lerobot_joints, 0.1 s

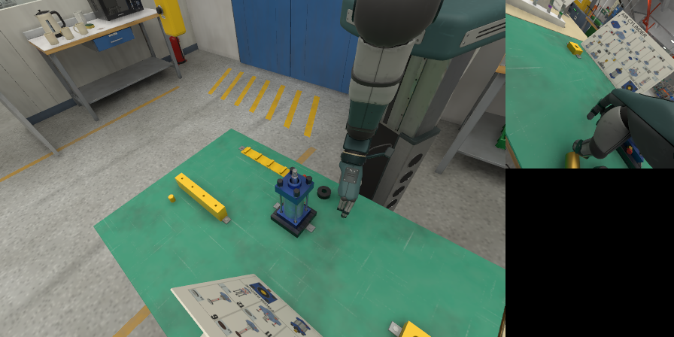R joints -39 92 123 -72 0, 269 189 31, 0 0 -100, 78 63 0, 29, tips 15 17 124, 15 77 125, 7 43 74. Torso joints 937. Base. Camera 632 462 645, -23 -65 -72, -90 43 -11
{"j1.pos": -39.0, "j2.pos": 91.9, "j3.pos": 122.7, "j4.pos": -71.8, "j5.pos": -0.1, "grip.pos": 30, "thumb_x.pos": 15.1, "thumb_y.pos": 16.6, "thumb_z.pos": 124.0, "index_x.pos": 15.4, "index_y.pos": 76.9, "index_z.pos": 125.4, "middle_x.pos": 6.6, "middle_y.pos": 43.4, "middle_z.pos": 73.9, "t1.pos": 937.0, "forward.pos": 0.0, "left.pos": 0.0, "turn_left.pos": 0.0}

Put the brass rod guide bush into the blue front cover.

{"j1.pos": -39.0, "j2.pos": 92.1, "j3.pos": 122.8, "j4.pos": -72.1, "j5.pos": -0.1, "grip.pos": 30, "thumb_x.pos": 15.1, "thumb_y.pos": 16.6, "thumb_z.pos": 125.0, "index_x.pos": 15.4, "index_y.pos": 76.9, "index_z.pos": 125.3, "middle_x.pos": 6.6, "middle_y.pos": 43.4, "middle_z.pos": 74.0, "t1.pos": 937.0, "forward.pos": -0.1, "left.pos": 0.0, "turn_left.pos": 0.0}
